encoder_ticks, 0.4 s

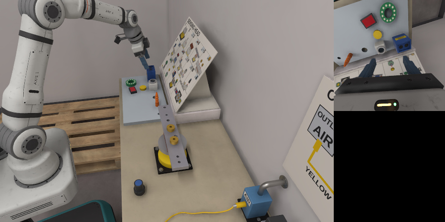R joints -32 26 89 -12 49 64, 607 301 146, 32 2 -95, 40 90 16, 74. Torso joints 433. Camera 267 -688 673, 32 71 -63, 91 -42 -2
1684,2344,3063,1916,2602,2775,74,433

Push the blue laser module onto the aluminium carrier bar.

1620,2471,2928,1829,2666,2770,74,433
